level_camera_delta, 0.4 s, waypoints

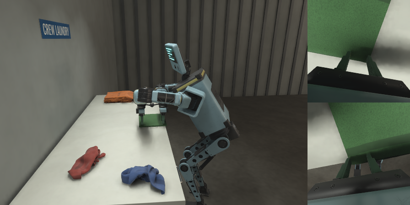R 62 653 1599, -1 100 -1, -6 1 100, 48. L -109 654 1591, 0 100 0, 7 0 -100, 48. Base. Camera 1489, -1 29 96, 100 2 0

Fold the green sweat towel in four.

R502512500 L502512498501500500500
